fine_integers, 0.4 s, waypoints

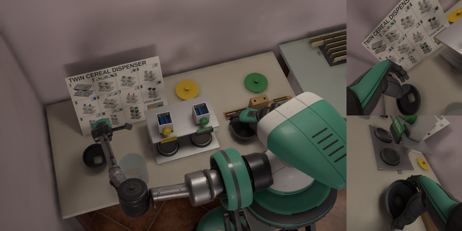R 385 -39 809, -1 0 -100, 70 71 -1, 96, tips 16 -18 120, 22 112 120, 4 113 122, -13 110 120, -28 104 102. L 457 558 932, -6 1 -100, -100 1 6, 12, tips 15 -34 124, 23 -60 126, 6 -60 125, -10 -40 66, -21 -39 59. Base. Camera -394 487 2464, 49 -12 -86, -28 -96 -2
38487,-3916,80911,-11887,-28919,22,9600,1563,-1804,12001,2155,11231,12036,415,11303,12162,-1256,10954,12023,-2834,10445,10217,45686,55841,93174,21833,-22134,-750,1173,1538,-3366,12416,2340,-6049,12562,615,-6028,12530,-961,-4025,6582,-2099,-3912,5940,0,0,0

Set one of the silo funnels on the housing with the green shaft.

38584,-3490,84253,-12037,-28936,-31,9600,1368,-596,12273,2121,9949,12434,466,10592,12324,-1234,10534,12132,-2834,10441,10220,45670,55866,93163,21831,-22131,-750,1253,1542,-3326,12416,2337,-6045,12563,607,-6113,12530,-965,-3933,6511,-2165,-3915,5891,-27,65,2
